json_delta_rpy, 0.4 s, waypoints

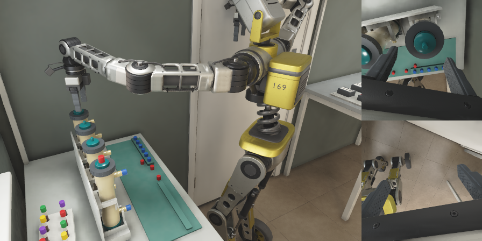R 275 -318 1226, 3 -7 -100, 13 -99 7, 110. L 542 465 1071, 1 0 -100, 64 -77 0, 75. Base. Camera -291 1003 1503, 50 -72 -48, -82 -58 1

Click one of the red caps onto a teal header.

{"right": {"position": {"x": -0.1, "y": 0.1, "z": 0.1}}, "left": {"position": {"x": -93.1, "y": -58.1, "z": -16.8}, "rotation": {"roll": 0.0, "pitch": 0.2, "yaw": 6.8}, "grip": 0.27}, "base": {"forward": -0.1, "left": 0.0, "turn_left": 0.0}}
